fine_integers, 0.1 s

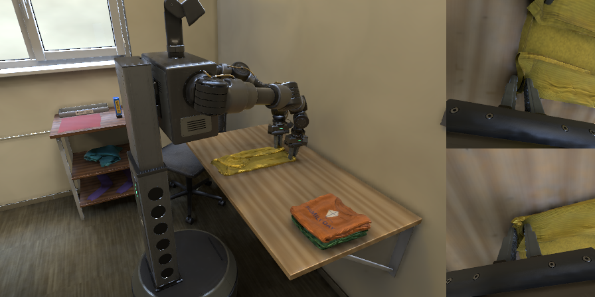R 607 -62 16, -9 5 -99, -99 6 9, 15. L 616 72 16, -10 -19 -98, -99 8 8, 14. Base. Camera -289 -1044 723, 40 80 -45, 89 -46 -1
60677,-6249,1582,21257,-22701,-1498,1471,61642,7173,1629,19985,-21562,1032,1381,0,0,0

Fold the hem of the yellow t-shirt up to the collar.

60734,-6291,1340,21319,-22758,-1517,1177,61804,7167,1409,19998,-21568,1042,1083,0,0,-2
